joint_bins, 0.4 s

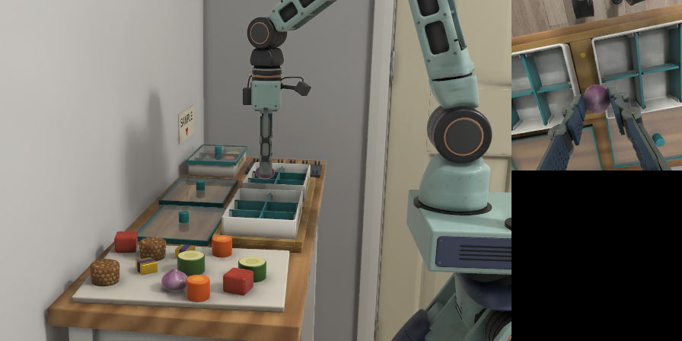R joints 2 11 -22 114 6 56 -27, 407 -142 118, -1 1 -100, -1 100 1, 35. Torso joints 325. Base. Camera 333 1314 459, 6 -97 -24, -100 -7 1

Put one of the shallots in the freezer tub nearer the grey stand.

165 157 118 93 144 138 86 54 128 128 128 128
